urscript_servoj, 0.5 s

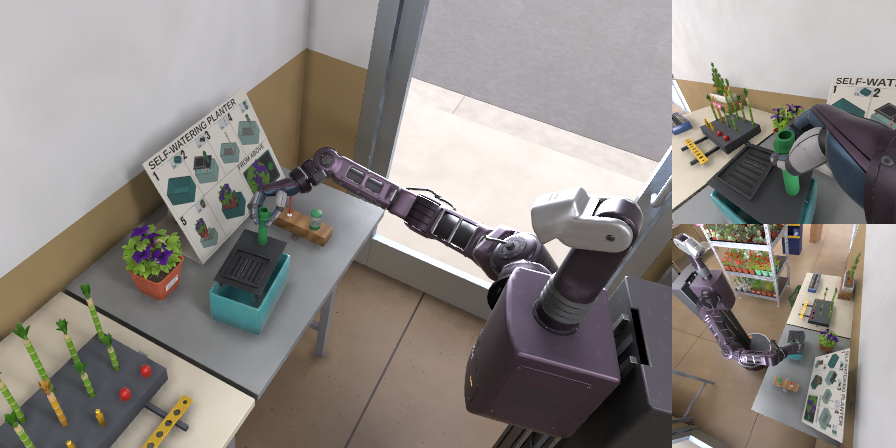R joints 45 47 -21 66 102 -63 -4, 601 -279 223, 5 76 -65, 98 8 18, 10, tips 12 28 104, 17 50 105, 3 51 104, -11 49 101, -23 48 92. Torso joints 741. Base. Camera 315 554 1084, 10 -71 -69, -96 -24 11
servoj([0.7916, 0.8271, -0.3645, 1.1454, 1.7832, -1.0951, -0.0666])
rq_move(224)
set_thumb([0.012, 0.028, 0.104])
set_index([0.017, 0.050, 0.105])
set_middle([0.003, 0.051, 0.104])
set_ring([-0.011, 0.049, 0.101])
set_little([-0.023, 0.048, 0.092])
set_torso([0.741])
set_base([0.000, 0.000, 0.0000])

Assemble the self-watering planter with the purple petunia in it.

servoj([0.7296, 0.8191, -0.3551, 1.1733, 1.7651, -1.0372, -0.0902])
rq_move(255)
set_thumb([0.011, 0.038, 0.101])
set_index([0.017, 0.044, 0.103])
set_middle([0.003, 0.050, 0.104])
set_ring([-0.010, 0.045, 0.100])
set_little([-0.023, 0.049, 0.092])
set_base([0.000, 0.000, -0.0001])
